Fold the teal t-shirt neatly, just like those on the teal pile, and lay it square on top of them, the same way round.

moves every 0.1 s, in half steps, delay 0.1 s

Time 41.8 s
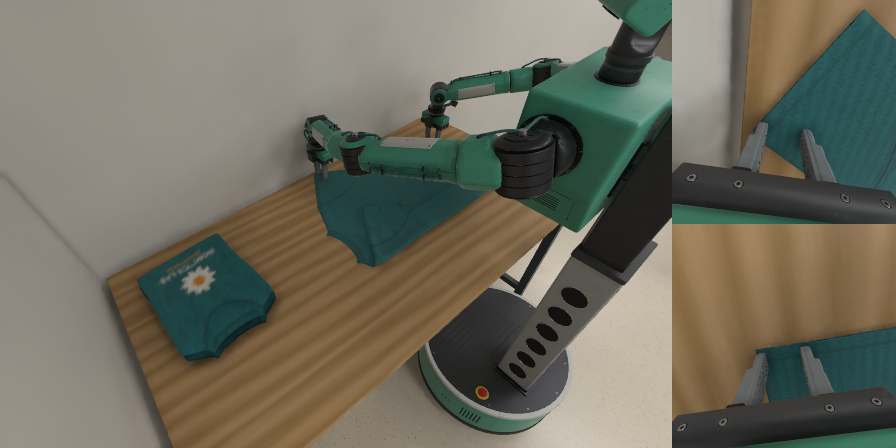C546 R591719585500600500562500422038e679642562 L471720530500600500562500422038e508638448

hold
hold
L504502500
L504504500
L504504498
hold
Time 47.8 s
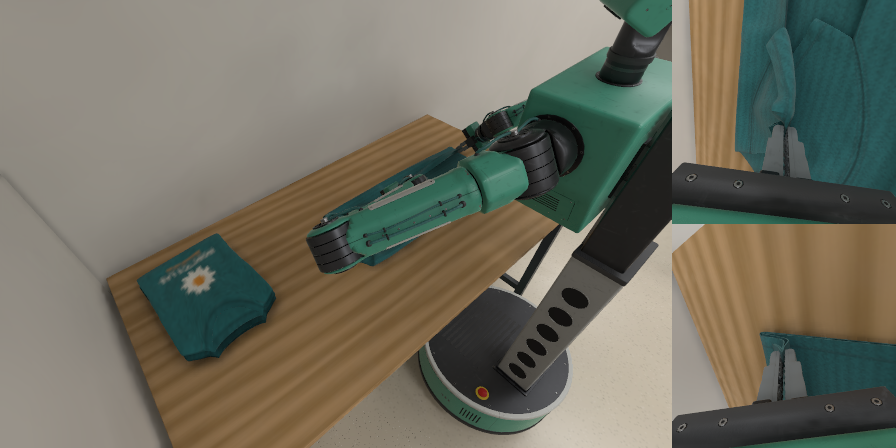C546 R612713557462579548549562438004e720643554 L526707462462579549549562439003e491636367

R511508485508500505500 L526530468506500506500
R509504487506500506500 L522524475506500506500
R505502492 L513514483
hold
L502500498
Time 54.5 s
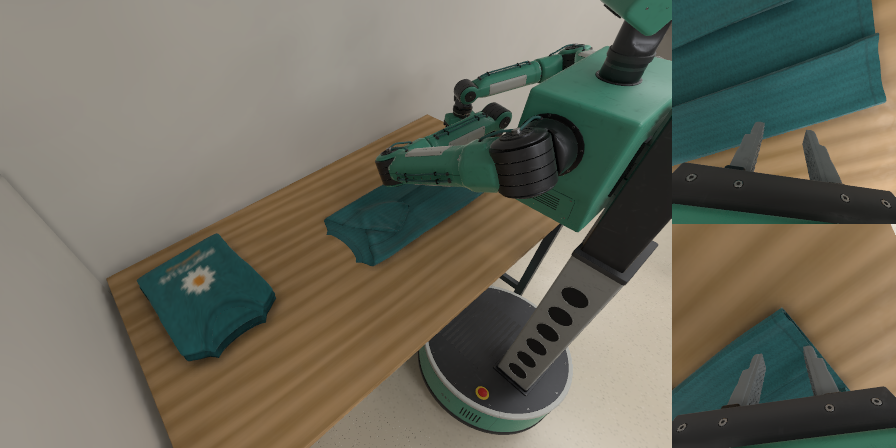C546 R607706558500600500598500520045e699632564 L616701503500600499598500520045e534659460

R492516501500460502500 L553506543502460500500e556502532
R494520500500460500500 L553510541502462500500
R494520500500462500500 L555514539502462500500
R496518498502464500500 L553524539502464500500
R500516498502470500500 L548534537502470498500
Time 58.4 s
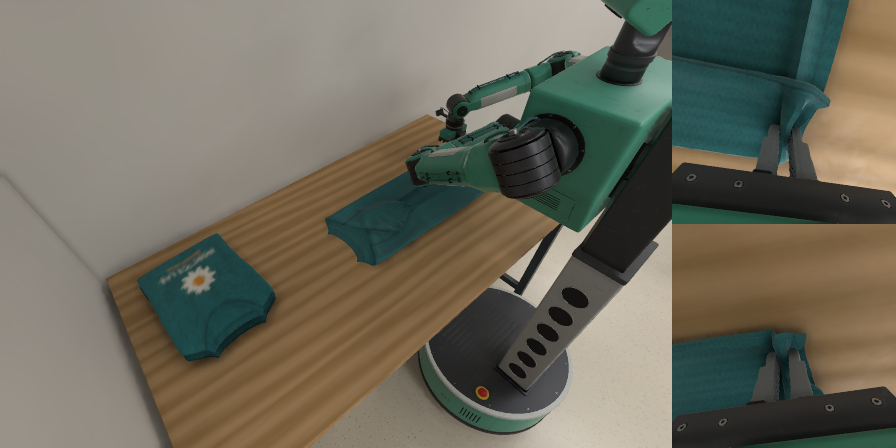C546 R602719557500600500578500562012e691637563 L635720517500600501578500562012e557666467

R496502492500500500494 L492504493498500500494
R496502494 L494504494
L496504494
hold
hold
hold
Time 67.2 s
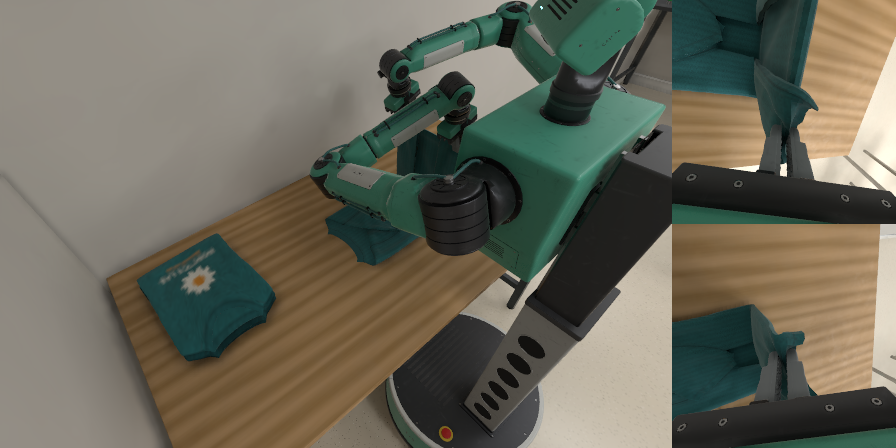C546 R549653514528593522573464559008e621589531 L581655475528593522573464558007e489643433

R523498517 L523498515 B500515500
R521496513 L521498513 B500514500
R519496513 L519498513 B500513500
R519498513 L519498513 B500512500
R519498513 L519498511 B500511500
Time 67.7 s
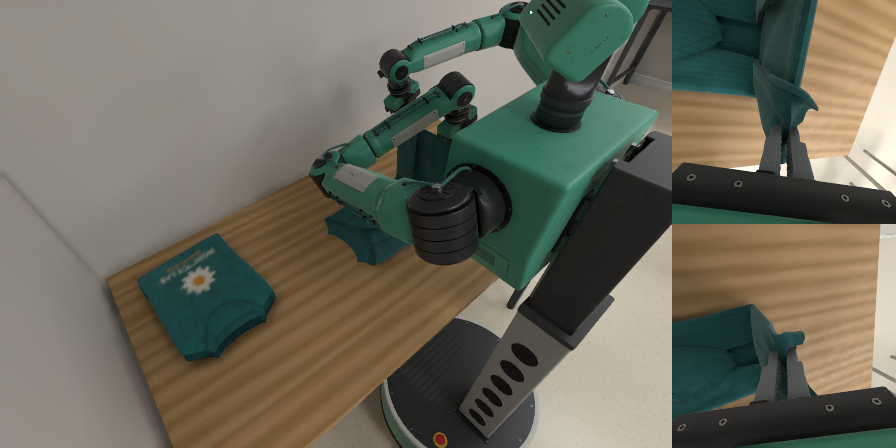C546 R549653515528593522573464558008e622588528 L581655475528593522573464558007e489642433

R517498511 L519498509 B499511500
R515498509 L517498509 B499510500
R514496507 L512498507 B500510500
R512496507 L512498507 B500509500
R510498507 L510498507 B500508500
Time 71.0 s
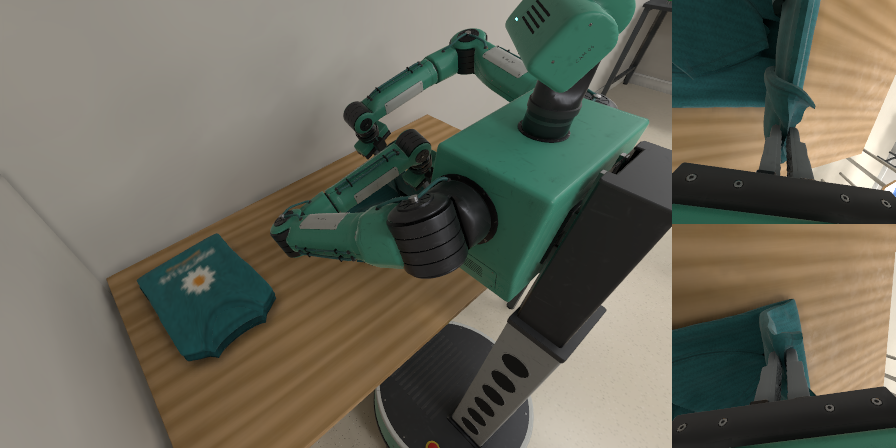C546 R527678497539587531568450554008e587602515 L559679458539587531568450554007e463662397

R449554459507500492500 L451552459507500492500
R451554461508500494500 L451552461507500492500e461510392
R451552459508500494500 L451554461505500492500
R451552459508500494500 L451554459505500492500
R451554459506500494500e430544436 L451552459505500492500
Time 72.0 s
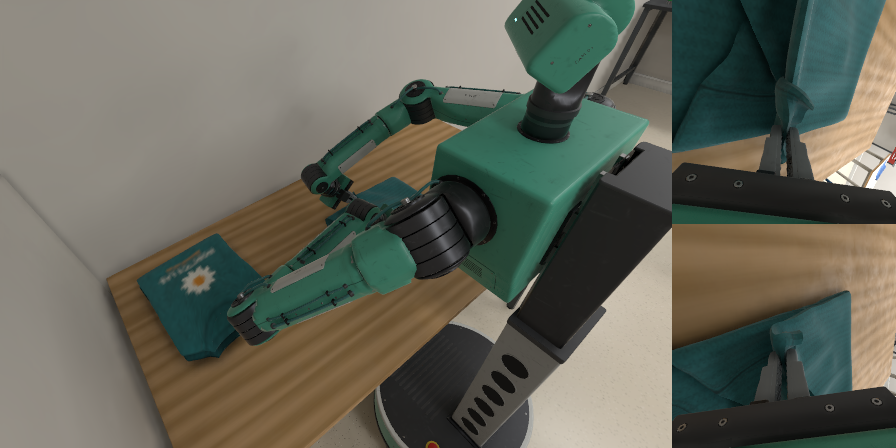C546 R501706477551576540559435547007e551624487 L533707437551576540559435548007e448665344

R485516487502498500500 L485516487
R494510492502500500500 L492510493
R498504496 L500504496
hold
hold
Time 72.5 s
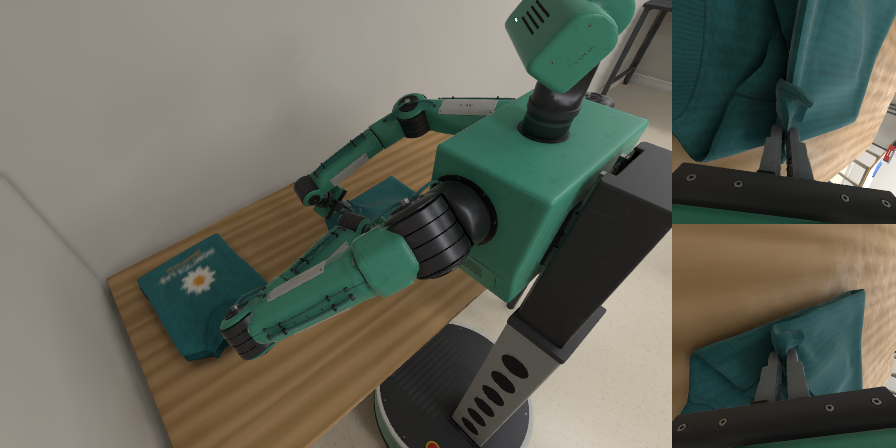C546 R497710474552574542558433546007e547629480 L529712434552575542558433547007e447663337

hold
L502498500
hold
R506498502 L502498502
hold
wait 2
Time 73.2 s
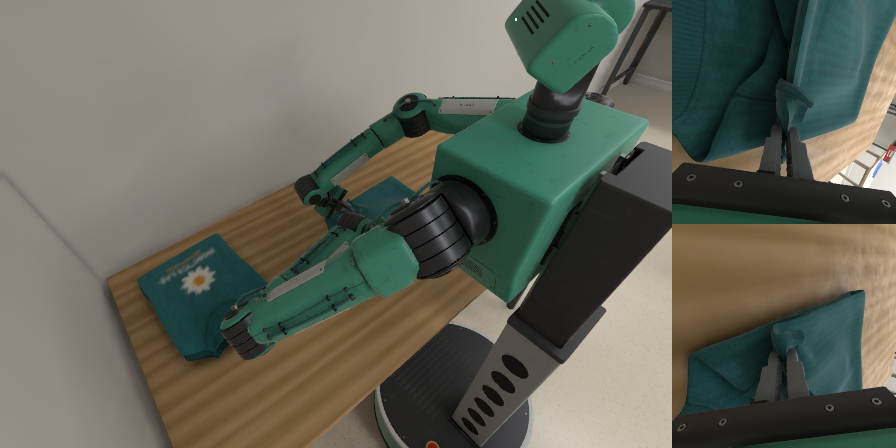C546 R497710474552574542558433546007e547629480 L529712434552575542558433547007e447663337

R500498498500500500511 L500498498500500500511
R500498496500500500525 L498498496500500500525
R500496496 L498496496
R500494498498500502512 L498494496498500500515
R500492498491500511500 L500492498493500510500
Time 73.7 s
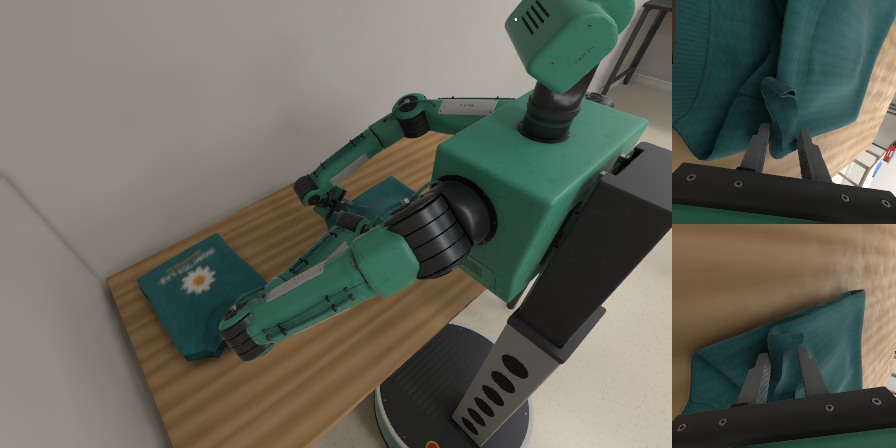C546 R496710474552574542558433546042e547629480 L528711434552575542558433547042e447663336

R502494500483500519510 L502494500485500521510e495498546
R504496502480500525500 L504496502480500525500
R506498502480500527510e541484553 L504498502478500527510
R504498502478500527500 L504500500478500529500
R504500500476500530506 L502502500478500531506
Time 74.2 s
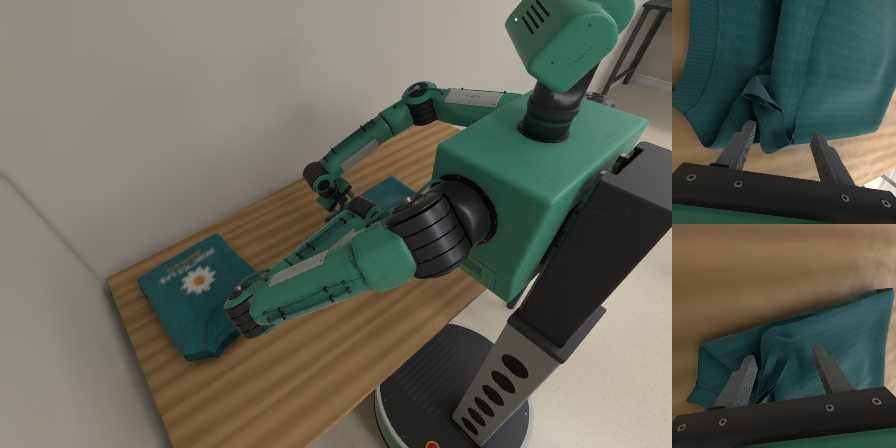C546 R496709474536588530569453555064e555626490 L528710434537588529569453555064e446663348

R504506500476500530500 L502506500478500531500
R504510500476502530500 L500508500476500530500
R500510496478502527500 L498508498478500529500
R494510492480500527500 L492508495480500527500
R485508485481500523500 L483508485482500525500
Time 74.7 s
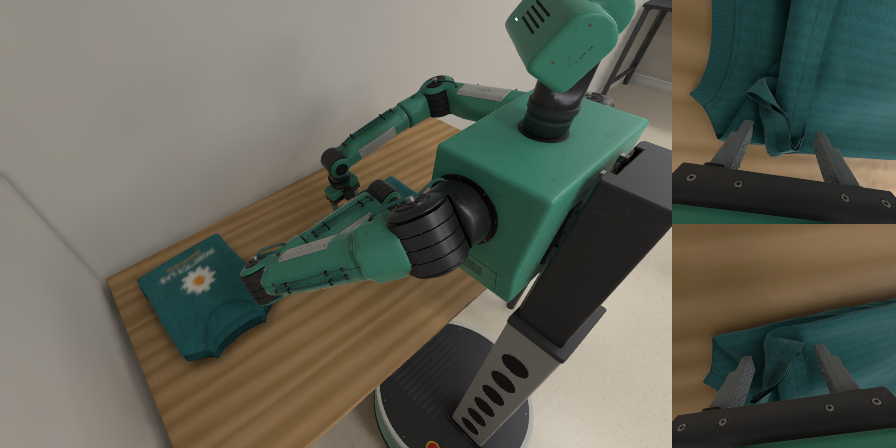C546 R496711474512599509577485562070e570627503 L528713434511599509577485562070e450665368

R477506477485500519500 L475506478485500519500
R466504470491500511500e489510489 L468504470491500511500
R460502466496500504500 L462502466
R458500465 L458500465
R460500464 L458500465e473476450
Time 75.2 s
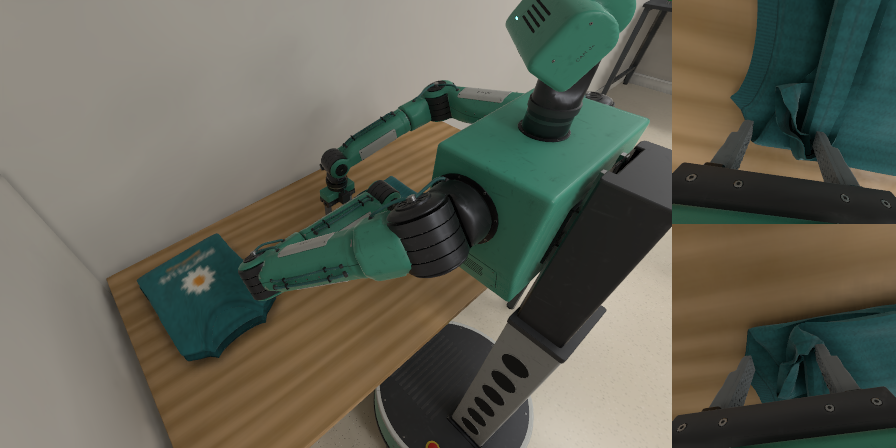C546 R488713467501600500578500562070e571631503 L519714427500600500578500562070e449662370

R460498466 L462498466e473474452
R462496468 L464498468
R468494472 L468494472
R474488476500500502494 L472490476500500500494
R483478485 L483478483
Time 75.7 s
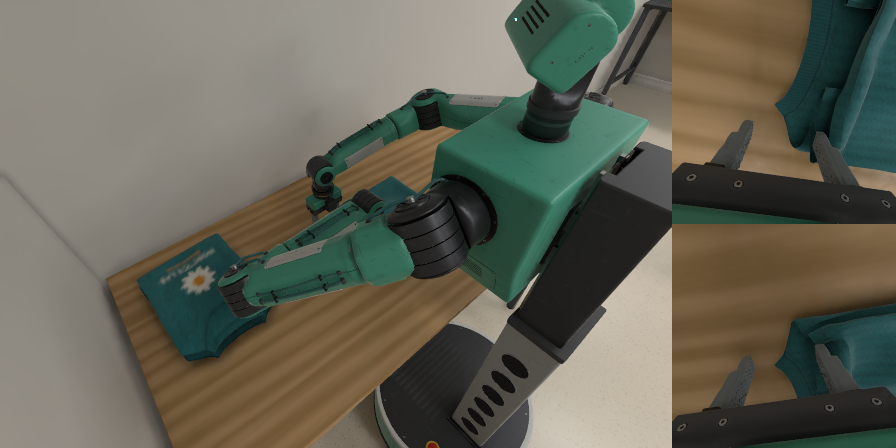C546 R478713459501600500578500562068e561633495 L509714419501600500578499562069e443657356

R492466493500500500492 L491466491500500502492
R502458502 L502460502
R512458507500500500494 L515460509498500500494
R521468515e513476519 L521468515
R523476515 L523476515
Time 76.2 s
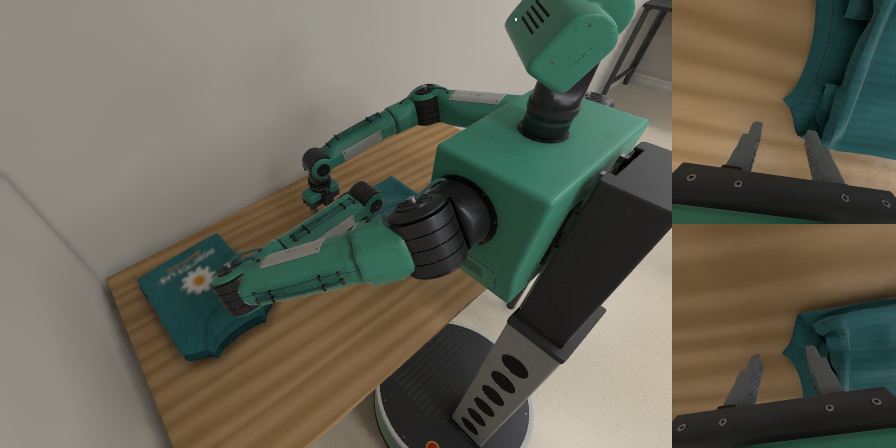C546 R477704458501600500578500562050e560629495 L508705418500600500578500562050e441653355

R515486509 L515488509
hold
hold
hold
R506500502500500500506 L506500502502500500506
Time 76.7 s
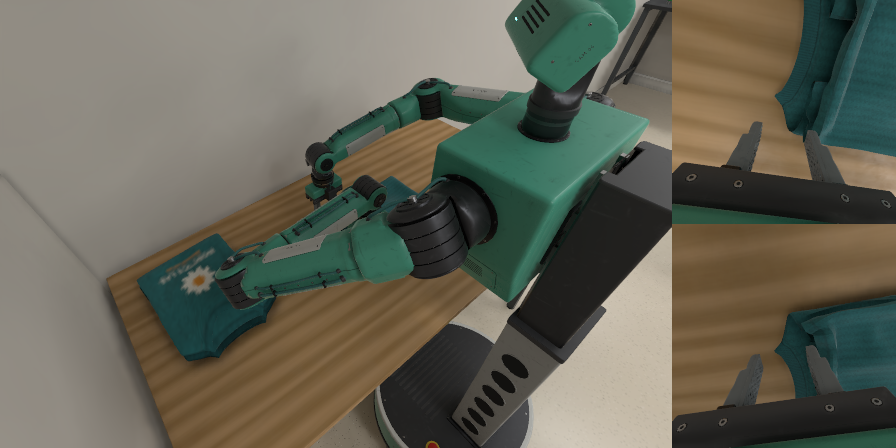C546 R479702460501600500578500562050e562626497 L510703420500600500578500562050e442653360

R510502507502500500500 L510502505
R517506511504500498500 L517506509502500498500
R523512515504500496500 L521512515504500496500
R527518518504500494500 L525520518506500494500
R527524522506500494500 L527526518506500494500
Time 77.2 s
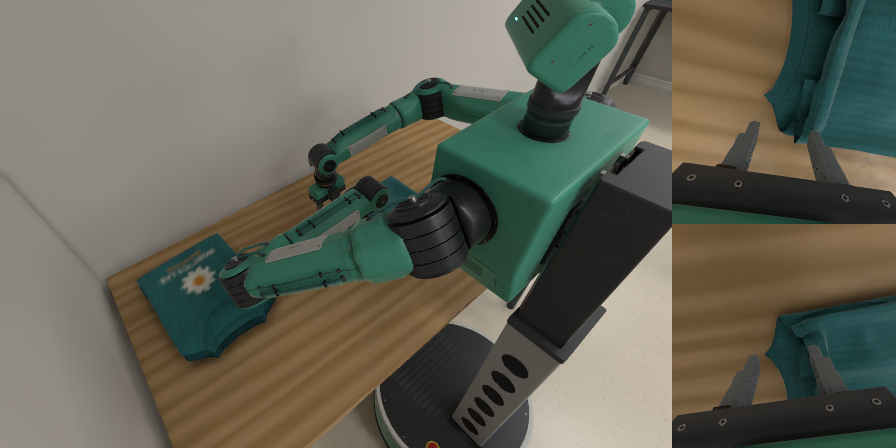C546 R482704463503600502578496562056e563626499 L514705423503600502578497562056e443655361

R525530520507500492500 L525530516505500492500
R523534517507500492500 L521532515507500492500e508514496
R517534509506500494500 L515534509506500494500
R510534505 L510534505504500496500
R506530504 L506532502
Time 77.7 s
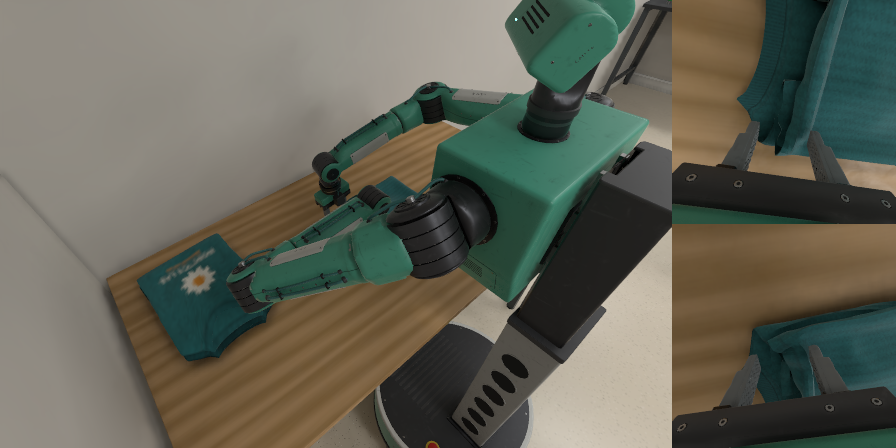C546 R487713467509599507578488562056e564630499 L518714426509599507578489562056e446660361

R506526502500500500500 L504526502
R504518500 L502516500
R502510500 L502510500
hold
hold
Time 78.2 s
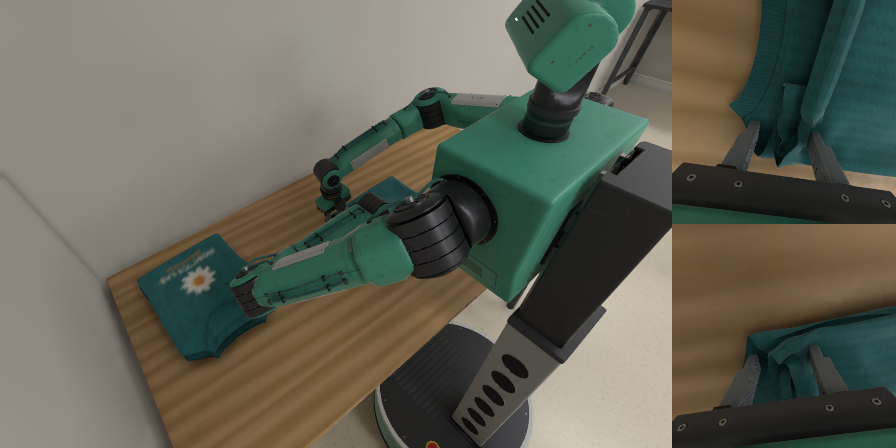C546 R488718467510599508578488562056e564633497 L519720427510599507577488562056e447663359

hold
hold
R506502502500500500494 L506500504500500500494
R508504503500500500490 L508502505500500500490
R510504505500500500490 L510502505500500500493
R510502505502500498490 L510500505502500500490
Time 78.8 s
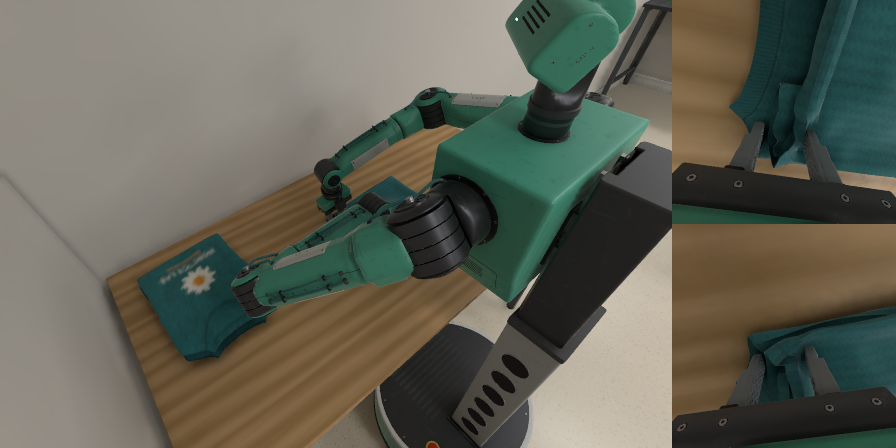C546 R488718468510599508578488562046e564633498 L520720427510599508577487562043e447663360

R510502505 L508500505
R508502505502500498491e496496498 L508502505502500498493
R510504505502500498500 L508502505
R510504505502500498494 L508502503502500498492
R510502507502500496500 L510502505502500496500
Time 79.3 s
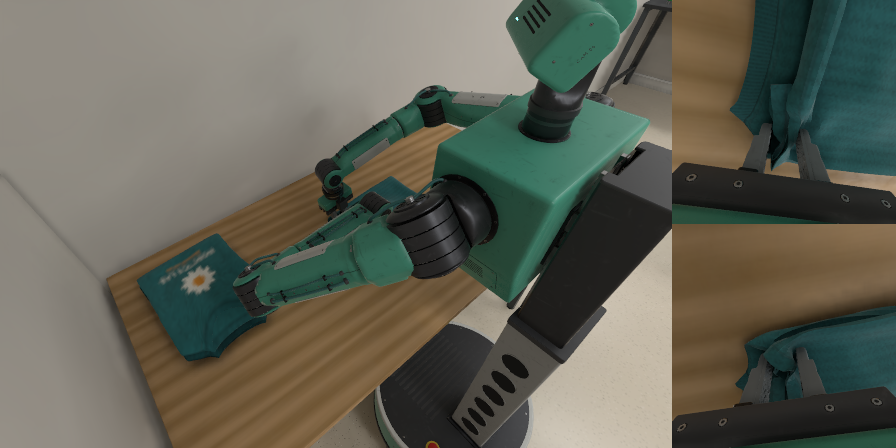C546 R490718469512599510577485562023e565632498 L521720429511599509577485562022e448664361

R510504505504500496492 L510502505502500496493
R510504505504500496500 L510502505504500496500
R508504505502500496492 L508504503504500498492
R508504505502500498492 L508504503502500498492
R508504503500500500495 L508504501500500498495
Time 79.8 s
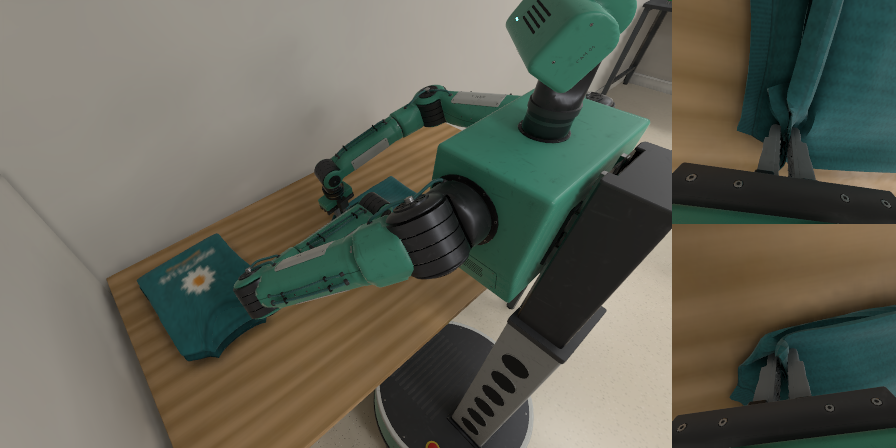C546 R491718470515598512577481561009e564632498 L523719430514598512577481561009e448664360

R508504503500500500495 L506504502498500500495
hold
L504504500500500500500
L504504498
hold
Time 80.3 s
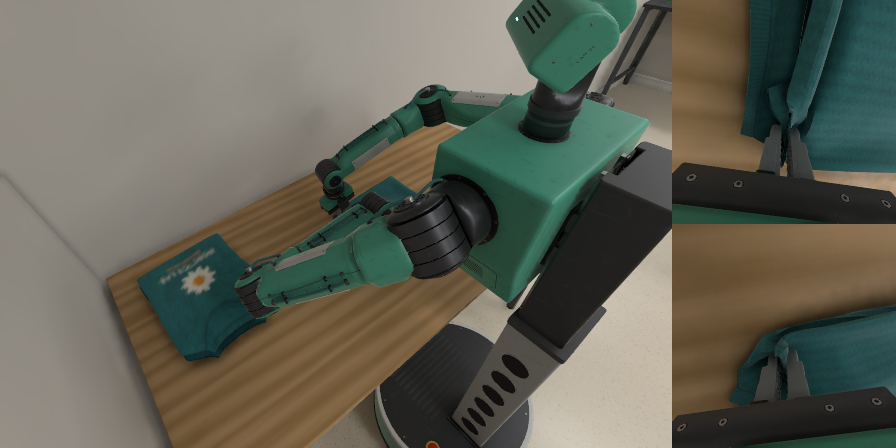C546 R492718470515598512577481561008e564632498 L523719430515598512577481561008e449665361

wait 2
R506498504 L506498500
R510492505 L508490501498500500500
R515478509498500502500 L512478507498500502500
R517464509 L517466511498500502500
R519456511498500502500 L519458513498500502500e501486540
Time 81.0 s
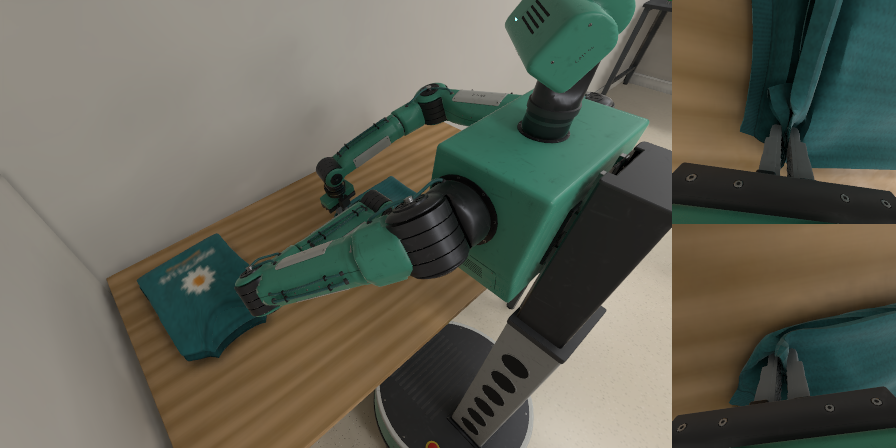C546 R493716471515598512577481561008e566630500 L524717431515598512577481562007e449665362

R517454511498500502500 L517454511498500504500
R517456511498500502500 L515454511498500504500
R519456511498500502500 L517456511498500502500
R519456511498500502500e523472521 L517458511498500502500
R517460509496500502500e519474517 L517460511498500502500
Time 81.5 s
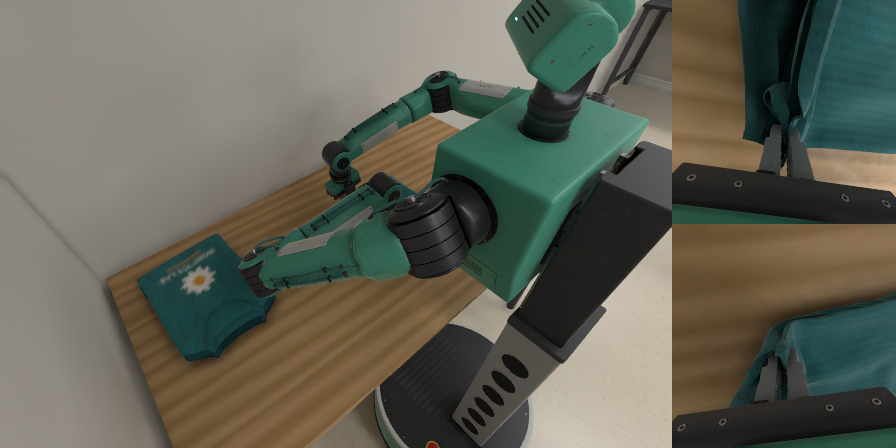C546 R497705475512599510577484562008e572624506 L528706435512599510577484562007e450662373

R512468507 L513468509498500502500
R508480503 L508480505
R504490502 L504492502
hold
R502498498 L502498498
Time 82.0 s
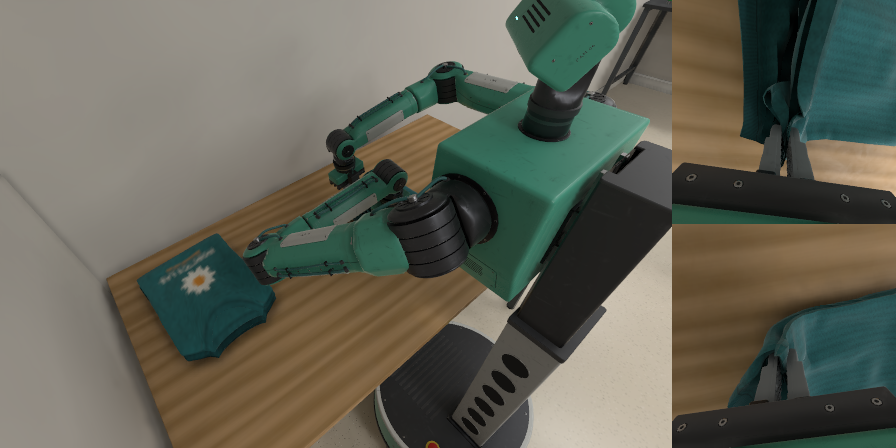C546 R500698476512599509577486562008e576619509 L530699437511599509577486562007e451660379

hold
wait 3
R502496500 L502498500
R504492502 L504492502
R506484504 L508484505
R513470509 L515472509
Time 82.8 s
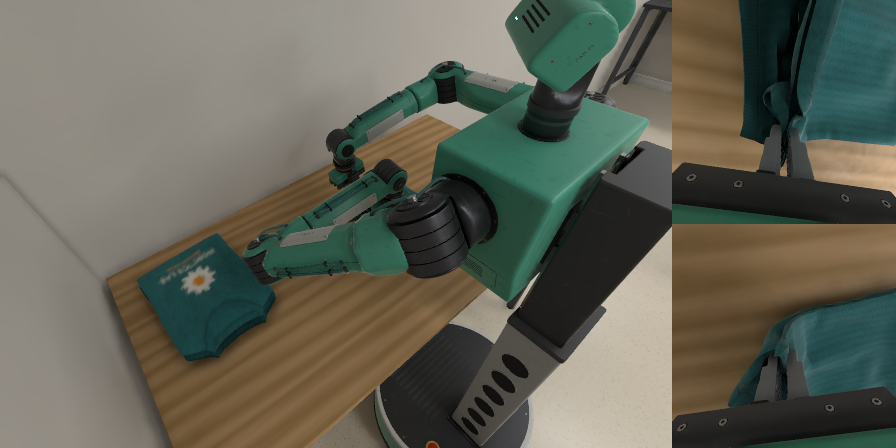C546 R500698476512599509577486562008e576619509 L531699437511599509577486562007e451660379

R519458515 L521458515
R525446520502500500500 L525446520
R530440524 L528442524500500500500
R530438524500500498500 L530438526
R530438524e529462514 L532440524502500498500e508454558
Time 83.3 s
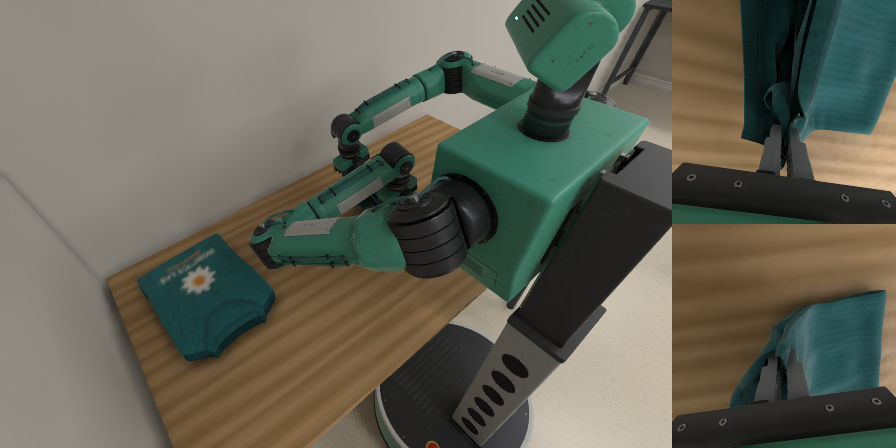C546 R505687481511599510577485562008e582613513 L535688442511599509577485562007e454657390

R530438524502500498500 L530438524e500434558
R528436524 L527438522e503438554
R528436524 L527438522e505434552
R528438524500500498500 L529440522502500498500e509434548
R525444520 L527444522
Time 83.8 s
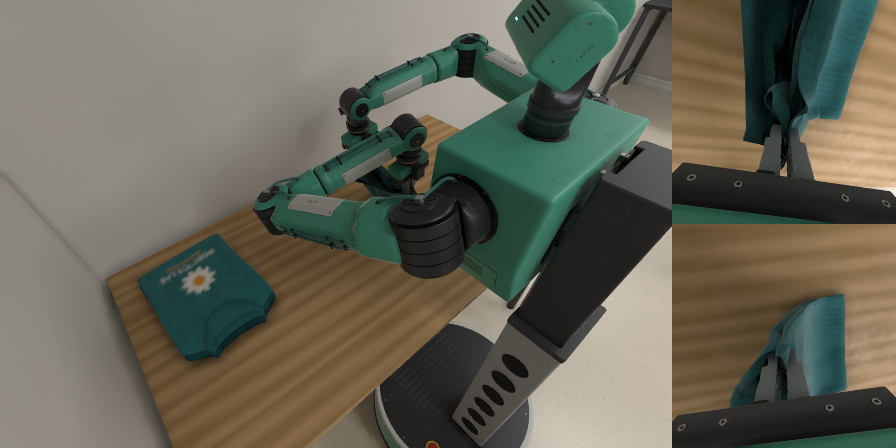C546 R512671488512599510577484562008e591603517 L543672448512599510577484562007e457642405

R523452519502500498500 L521452517
R515464511 L515466511
R508476505 L510478505
R504488502 L504490502
hold
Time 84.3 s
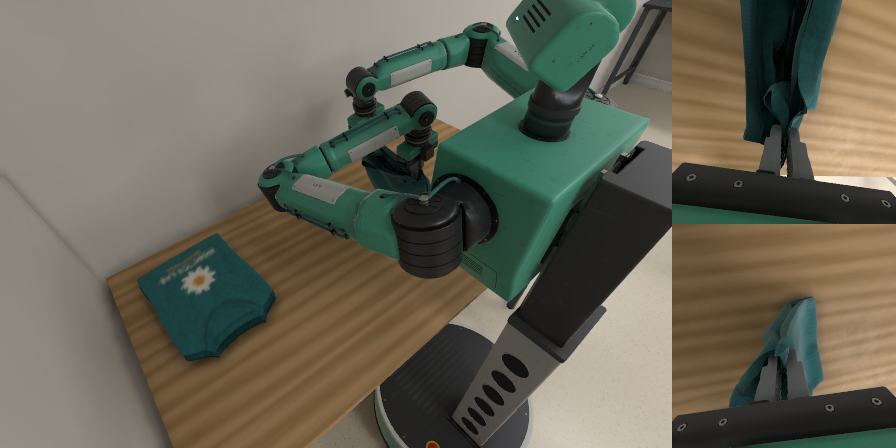C546 R517660492513599511577483562008e597597519 L548661453513599511577483562007e460634413

L500498498
hold
hold
hold
R500498496
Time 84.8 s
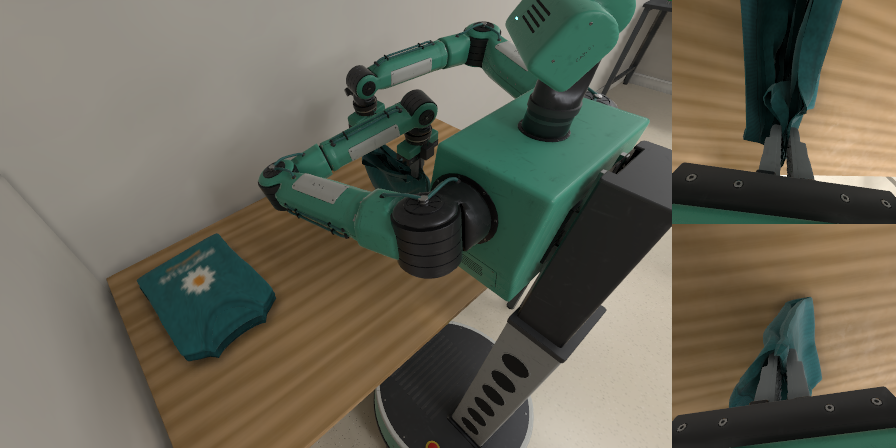C546 R517659493513598511577483562008e597597519 L548661453513599511577483562007e460633413

R498498494 L500500494
hold
hold
R502498498
hold
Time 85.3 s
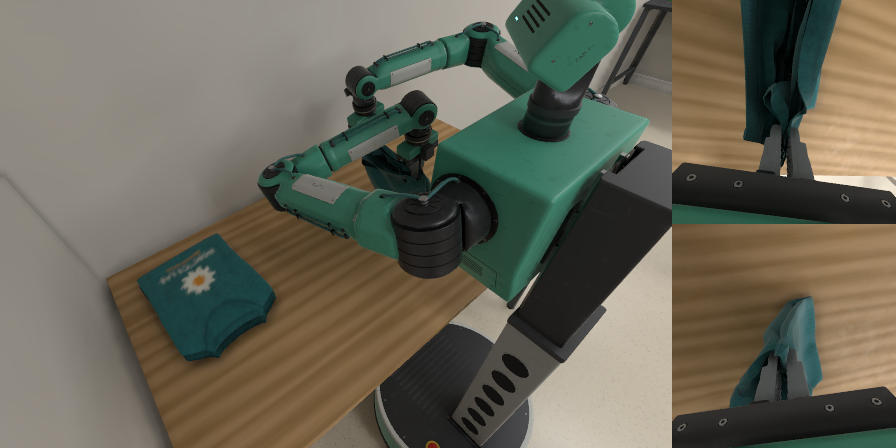C546 R517660492513598511577483562008e597597519 L548661453513599511577483562007e460634413

hold
R500492498 L502492498
R500480498e496482498 L502480498e498482498
R500466498e496466498 L500466498e498466496
R502454496e496456498 L500454498e498454496
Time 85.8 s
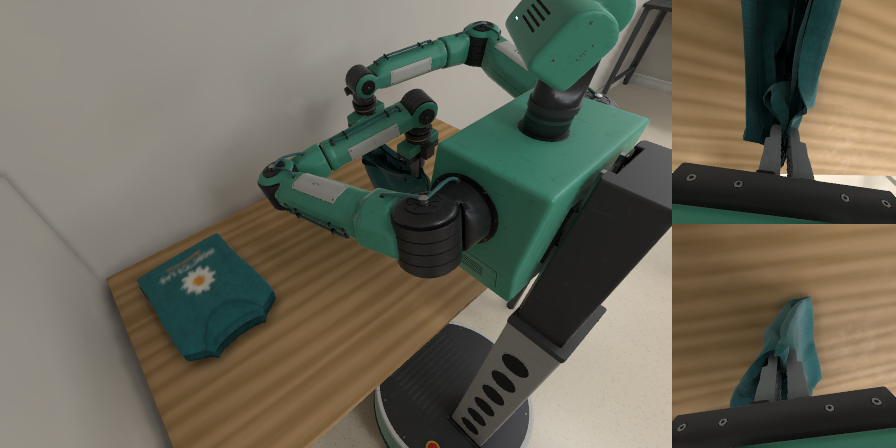C546 R517658492514598511577483562008e597596519 L548659453513599511577483562007e460632413

R502446496e498454498 L502446496e498452498
R502442498e498452498 L502442498e498450500
R500448498e498456498 L502448498e498454498
R500452498e496458498 L500452498e498456498
R502454498e496460498 L500456498e498458498
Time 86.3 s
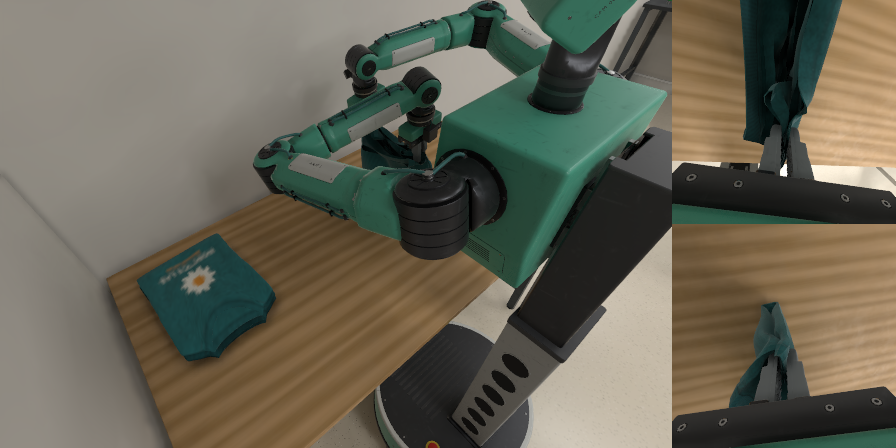C546 R517645492513599511577483562008e597583519 L548646453513599511577483562007e460619413

R502456498e498462500 L500458498e498460498
R502460498e496462500 L502460498e498462496
R500458498e496460498 L502456496e498460496
R500456496e496460498 L502454496e498458496
R502456496e496460498 L500458498e498460496
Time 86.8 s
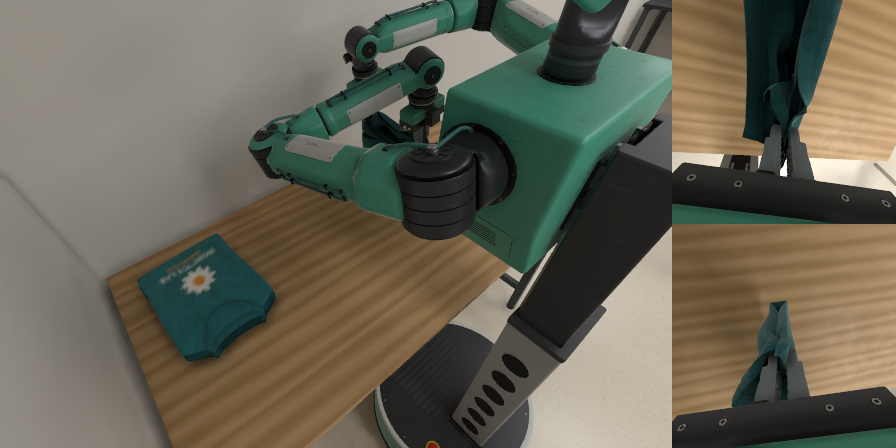C546 R517634492513598511577483562008e597572519 L548635453513599511577483562007e460608413

R502466496e496464500 L500468498e498466494
R502482498e496480500 L502482498e496482494
hold
hold
hold
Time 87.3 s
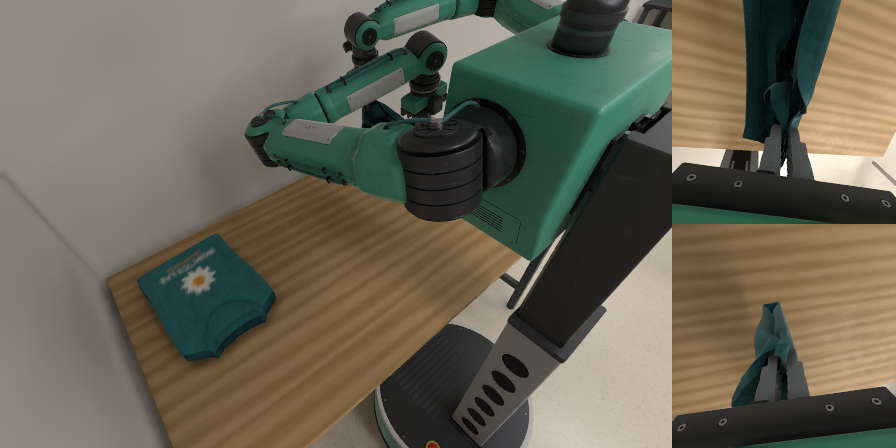C546 R517627492514598511577483562008e597564519 L548628453513599511577483562007e460601413

hold
L502498496
hold
hold
hold
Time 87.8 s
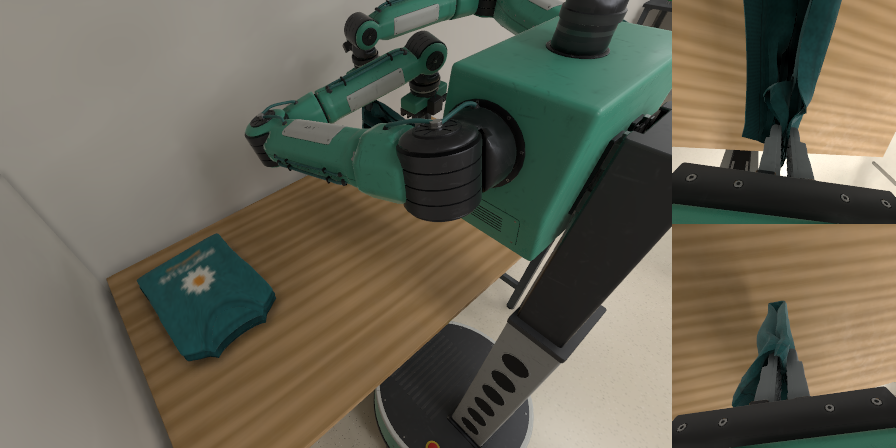C546 R517627492513598511577483562008e597564519 L548628453513599511577483562007e460601413

hold
hold
hold
hold
hold
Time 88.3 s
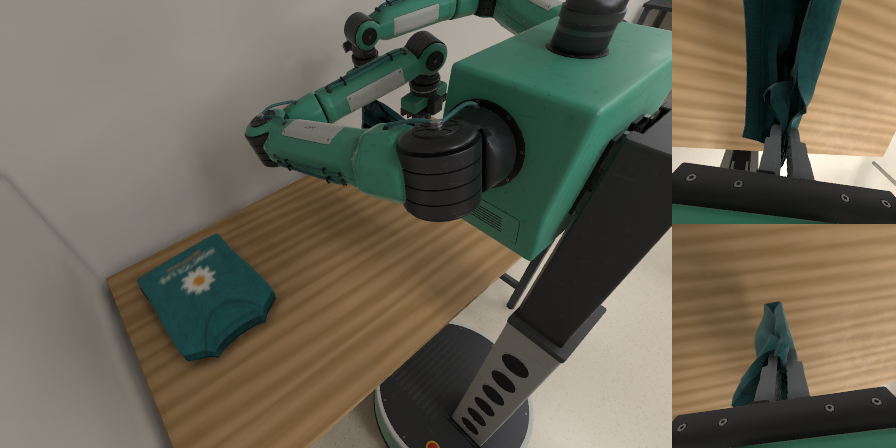C546 R517627492513598511577483562008e597564519 L548628453513599511577483562007e460601413

hold
hold
hold
hold
hold
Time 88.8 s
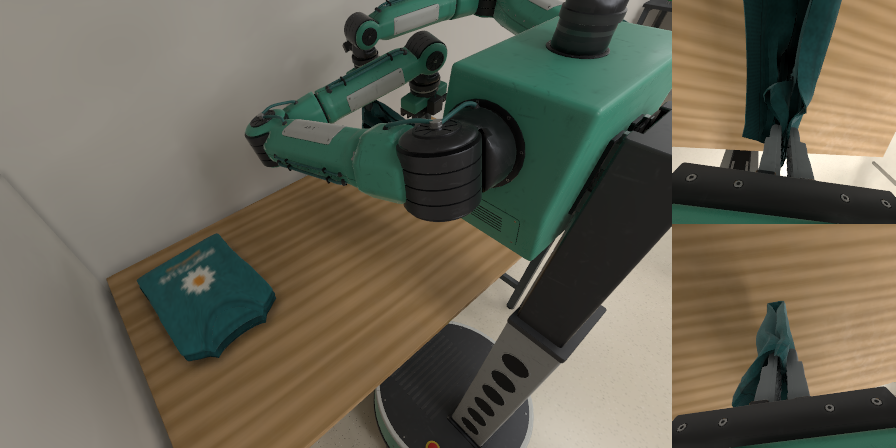C546 R517627492513598511577483562008e597564519 L548628453513599511577483562007e460601413

B500500502
B501502510
B502505523
B503509538
B503511552
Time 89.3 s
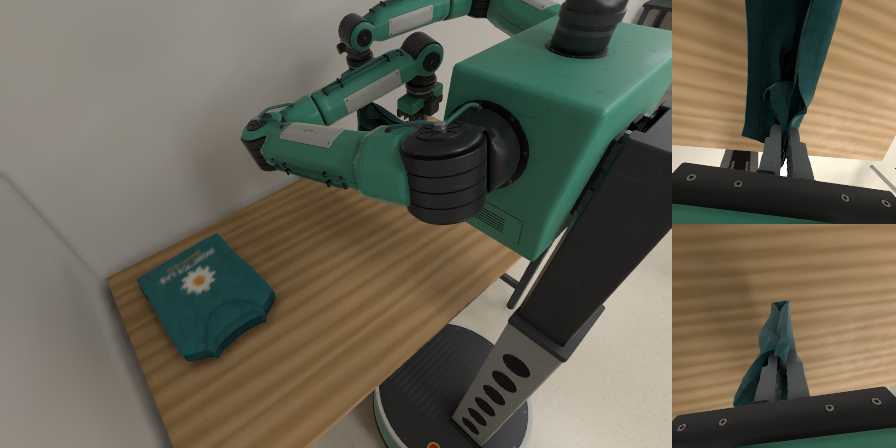C546 R511627489513599511574483565008e591564519 L544628451513599511574483565007e458601409

B503513562
B504515570
B505516573
B504516574
B504515572
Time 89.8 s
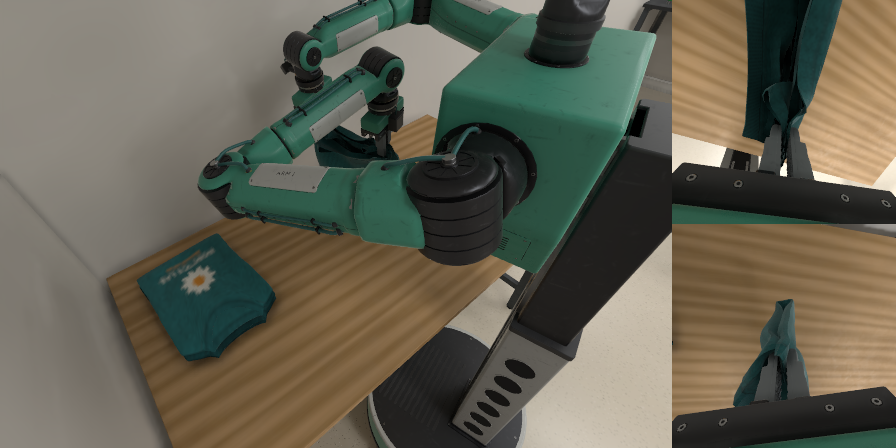C546 R477627462510598514556483581008e551564512 L518628434510599514556483581007e446601375

B504514566
B504512556
B503510544
B502506530
B501503514
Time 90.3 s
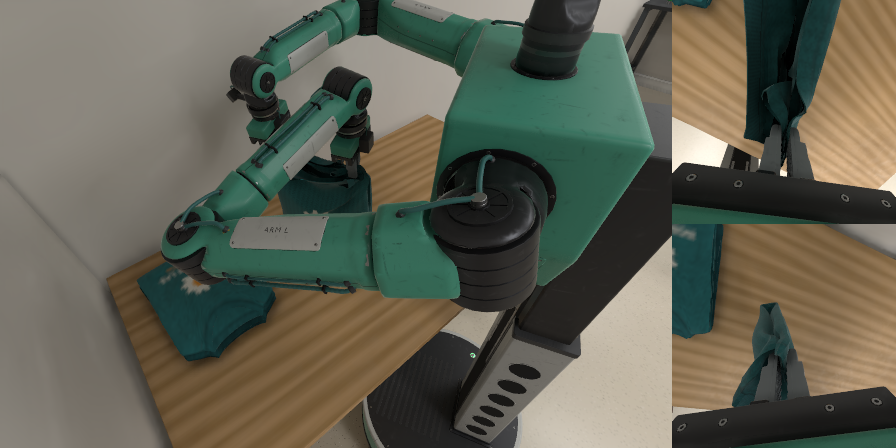C546 R455627434507598516539482591008e515564497 L501628414507598516539483591007e443601340

hold
hold
hold
hold
hold
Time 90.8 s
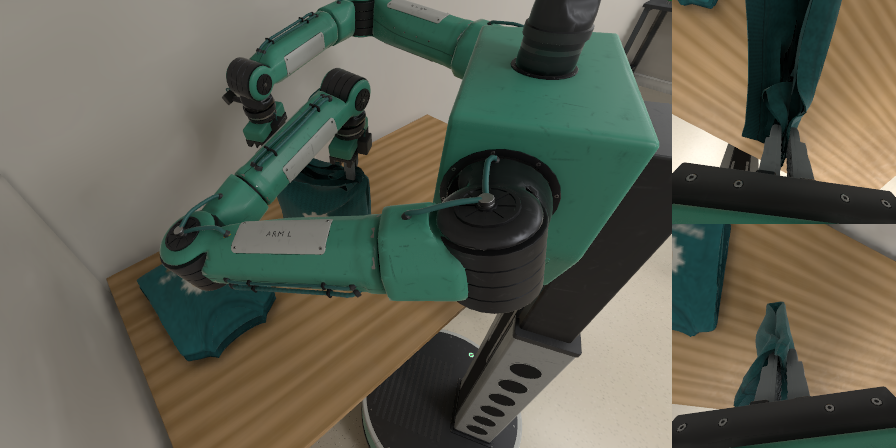C546 R454627433506599516538483591008e511564495 L500628414506599516537483591007e443601336

hold
hold
hold
hold
hold
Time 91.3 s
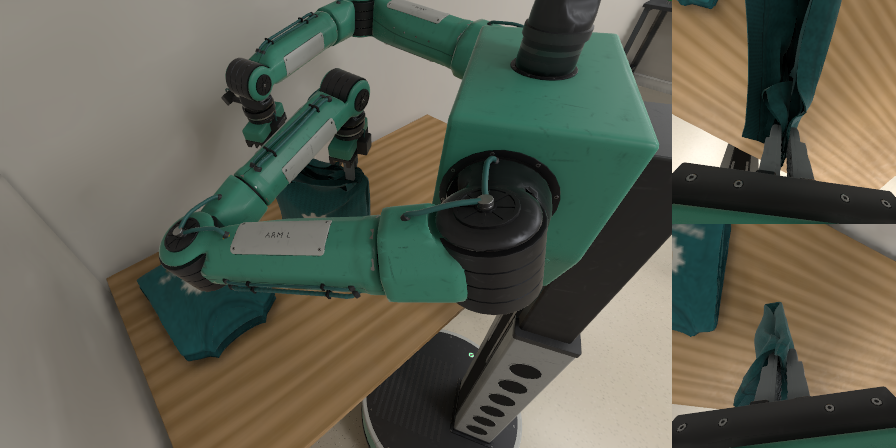C546 R454627433506599516538483591008e511564495 L500628413507599516537483591007e443601336

hold
hold
hold
hold
hold
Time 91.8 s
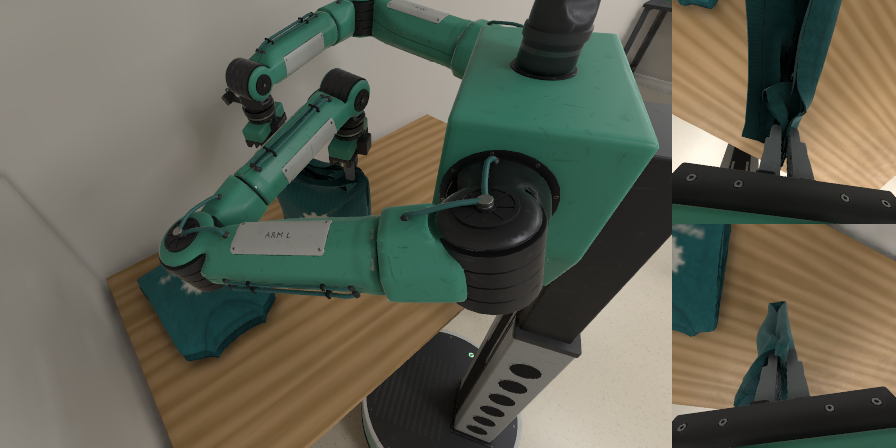C546 R454627433506598516538483591008e511564495 L500628413507599516537483591007e443601336

hold
hold
hold
hold
hold
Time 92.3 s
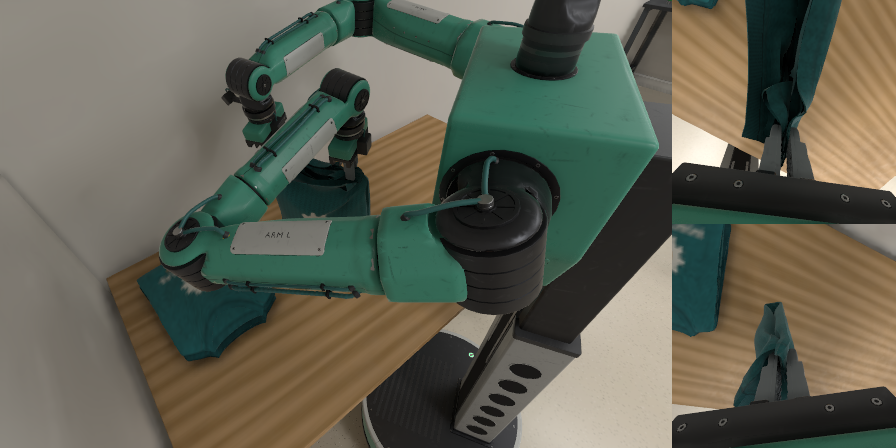C546 R454627433506598516538483591008e511564495 L500628413507599516537483591007e443601336

hold
hold
hold
hold
hold
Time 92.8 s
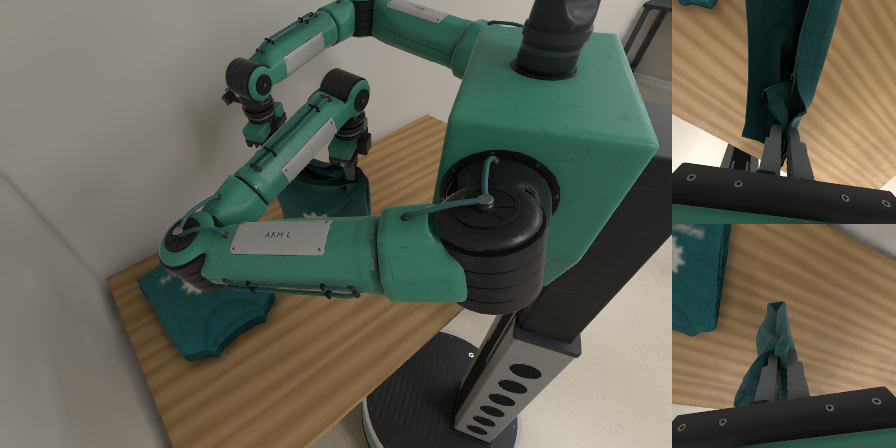C546 R454627433506598516538483591008e511564495 L500628413507599516537483591007e443601336

hold
hold
hold
hold
hold
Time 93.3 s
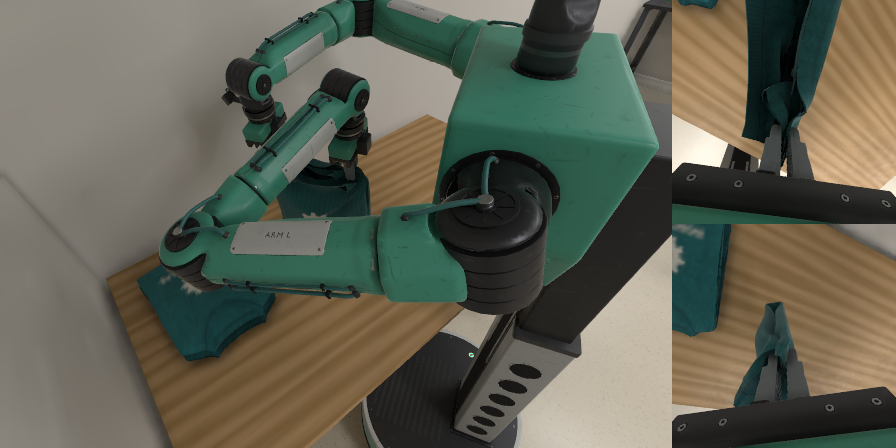C546 R454627433506598516538483591008e511564495 L500628413507599516537483591007e443601336

hold
R502496498500500500500 L500498496500500500500
R500496498500502500500 L498498494500502500500
R498494496500504500500 L495498490498504500500e493488486
R496494496498506500500 L491496485498506500500e489476479
R492494497498508502500 L487494481498510500500e484462471
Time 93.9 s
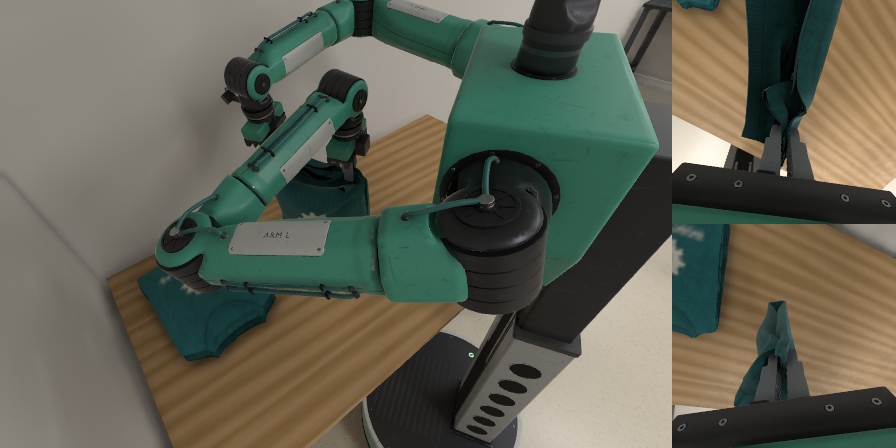C546 R453627433507599516540483590008e511564494 L499628412507599515540484590007e442600335

R490496497498512502500 L483494477498512502500
R488494495498514502500 L478494473496514502500
R488492495496516502500 L474494470496516502500
R486492495496518502500 L468492466494518502500
R484492495496520502500 L464490462494520502500
